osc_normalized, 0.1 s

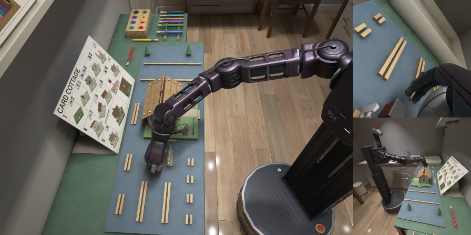R 661 -175 64, 14 -10 -98, 56 83 0, 35, tips 12 16 104, 20 63 105, 5 63 105, -8 34 56, -18 33 50. Base. Camera 709 241 877, -18 -58 -80, -93 36 -5

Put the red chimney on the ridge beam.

[0.002, -0.003, -0.025, 0.000, 0.000, 0.000, 0.13, 0.000, 0.000, 0.000, 0.000, 0.000, 0.000, 0.000, 0.000, 0.000, 0.000, 0.000, 0.000, 0.000, 0.000, 0.000, 0.000, 0.000, 0.000]
